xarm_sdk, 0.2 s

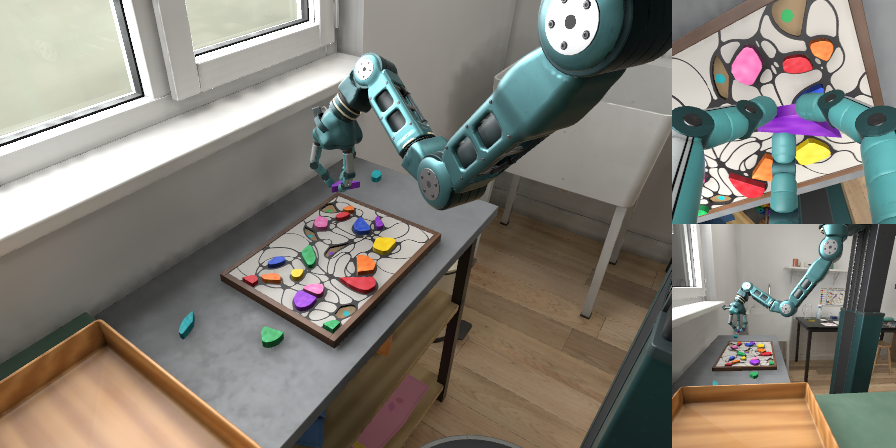R 534 -155 905, 0 -1 -100, -82 -57 0, 18, tips 0 -15 152, 16 9 153, -16 9 153. Base. Camera -17 576 1447, 49 -65 -58, -80 -60 -1
arm.set_servo_cartesian([534.2, -155.2, 905.2, 179.9, -0.5, -55.4])
arm.set_gripper_position(105)
arm.move_thumb(0.0, -15.0, 152.0)
arm.move_index(16.3, 9.4, 152.6)
arm.move_middle(-15.9, 9.2, 152.8)
base.move(0.0, 0.0, 0.0)

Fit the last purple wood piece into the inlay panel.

arm.set_servo_cartesian([511.8, -110.6, 878.5, 179.9, 0.2, -40.0])
arm.set_gripper_position(20)
arm.move_thumb(0.0, -14.1, 151.0)
arm.move_index(12.4, 7.3, 150.5)
arm.move_middle(-11.0, 4.3, 149.5)
